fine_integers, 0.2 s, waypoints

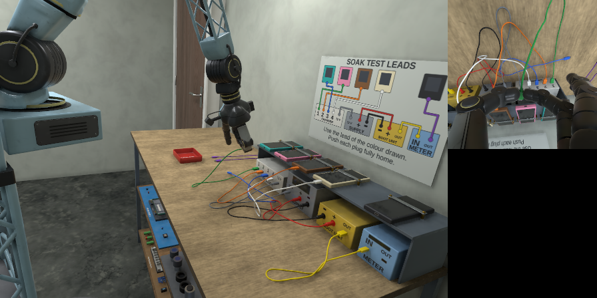R 596 -263 191, 34 -12 -93, 51 85 8, 4, tips 0 -17 158, 30 95 176, 0 11 161, -30 95 176. Base. Camera -140 -821 489, 71 63 -32, 68 -73 7
59633,-26332,19075,7615,26655,-258,412,0,-1656,15841,3034,9465,17606,0,1086,16061,-3034,9470,17577,0,0,0

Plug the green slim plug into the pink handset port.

62340,-27484,18264,5748,27077,213,0,0,-463,15111,3034,9518,17624,0,-806,14858,-3034,9472,17574,11,-2,5
